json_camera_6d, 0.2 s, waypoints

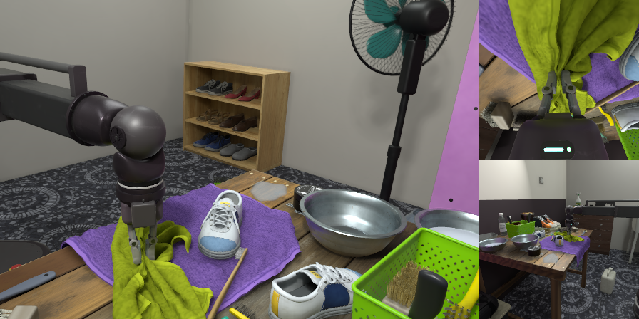R -147 146 586, -5 94 34, 95 -7 32, 7. Camera 368, 6 -94 -33
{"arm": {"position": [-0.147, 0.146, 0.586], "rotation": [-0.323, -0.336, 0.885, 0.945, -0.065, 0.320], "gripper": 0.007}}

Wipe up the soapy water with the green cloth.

{"arm": {"position": [-0.147, 0.147, 0.586], "rotation": [-0.328, -0.334, 0.883, 0.943, -0.057, 0.329], "gripper": 0.007}}
